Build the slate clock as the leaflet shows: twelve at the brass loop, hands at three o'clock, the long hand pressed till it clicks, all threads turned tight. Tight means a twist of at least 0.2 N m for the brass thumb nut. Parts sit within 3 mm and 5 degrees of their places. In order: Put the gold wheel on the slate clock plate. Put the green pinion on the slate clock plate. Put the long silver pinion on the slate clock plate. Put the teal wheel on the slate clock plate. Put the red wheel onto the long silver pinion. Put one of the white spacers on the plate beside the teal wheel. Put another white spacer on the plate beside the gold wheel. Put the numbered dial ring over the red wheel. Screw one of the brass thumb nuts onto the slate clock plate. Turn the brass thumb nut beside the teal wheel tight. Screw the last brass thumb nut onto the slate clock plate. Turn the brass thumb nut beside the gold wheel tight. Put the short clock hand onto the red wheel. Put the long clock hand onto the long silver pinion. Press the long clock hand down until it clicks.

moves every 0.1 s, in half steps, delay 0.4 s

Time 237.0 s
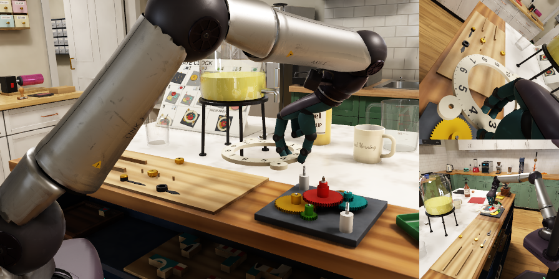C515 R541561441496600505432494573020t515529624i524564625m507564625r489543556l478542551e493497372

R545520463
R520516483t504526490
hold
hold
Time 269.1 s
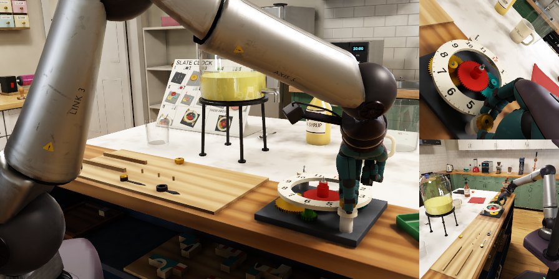C515 R556573411499600500543501590019t514529624i524563625m507562625r490542557l478542552e474484363

R497498502499582498500
R498498504499582498500
R498500504499584498500
R498498504499586498500
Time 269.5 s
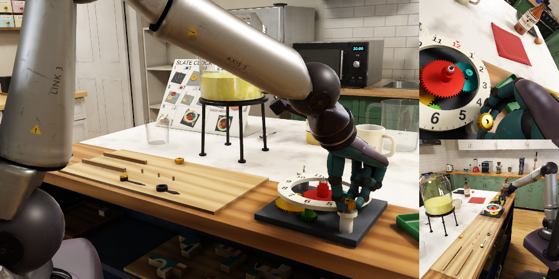C515 R556573411499600500588501548019t514529624i524563626m507562625r490542556l478542551e461478373

R500498503497592500500
R500498503497606500500
R500498503496616501500e508554625
R500496503494622499500
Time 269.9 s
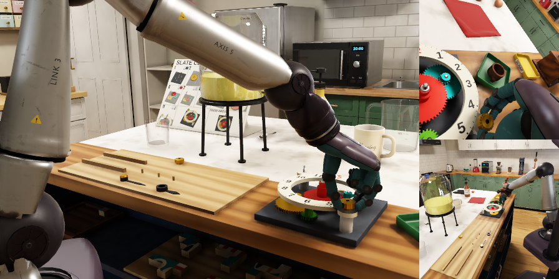C515 R556573411499600501600501501019t514529624i524563626m507562625r490542556l478542551e455478386

R501496504496624501500t505514496r500501499
R501496504497626500500
R500498503497626500500
R500498503498624501500
